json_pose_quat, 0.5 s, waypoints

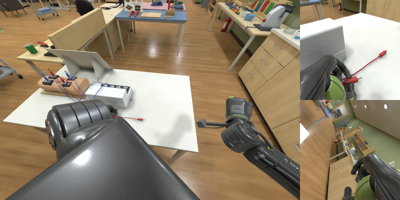R 509 -23 251, 60 -17 -78, 75 46 48, 18, tips 17 24 107, 17 70 107, 6 44 74, -10 41 65, -21 39 60. L 148 457 25, 16 -51 -85, -95 -32 1, 2, tips 18 -34 107, 18 -56 109, 7 -45 63, -10 -42 56, -22 -41 51. Base. Head 45 52. Camera 74 55 651, 43 44 -79, 71 -71 0
{"right": {"position": [0.509, -0.023, 0.251], "rotation": [0.320, 0.511, 0.792, 0.096], "gripper": 0.018, "thumb": [0.017, 0.024, 0.107], "index": [0.017, 0.070, 0.107], "middle": [0.006, 0.044, 0.074], "ring": [-0.010, 0.041, 0.065], "little": [-0.021, 0.039, 0.060]}, "left": {"position": [0.148, 0.457, 0.025], "rotation": [0.164, 0.781, -0.560, 0.223], "gripper": 0.002, "thumb": [0.018, -0.034, 0.107], "index": [0.018, -0.056, 0.109], "middle": [0.007, -0.045, 0.063], "ring": [-0.010, -0.042, 0.056], "little": [-0.022, -0.041, 0.051]}, "base": [0.000, 0.000, 0.000], "head": [0.787, 0.907]}

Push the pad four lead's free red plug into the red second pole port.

{"right": {"position": [0.508, -0.023, 0.251], "rotation": [0.322, 0.509, 0.792, 0.095], "gripper": 0.019, "thumb": [0.017, 0.023, 0.107], "ring": [-0.010, 0.041, 0.066], "little": [-0.022, 0.039, 0.060]}, "left": {"position": [0.134, 0.514, 0.113], "rotation": [0.092, 0.796, -0.564, 0.199], "gripper": 0.001, "thumb": [0.020, -0.052, 0.096], "index": [0.022, -0.038, 0.097], "ring": [-0.010, -0.044, 0.055], "little": [-0.021, -0.040, 0.052]}, "head": [0.785, 0.907]}
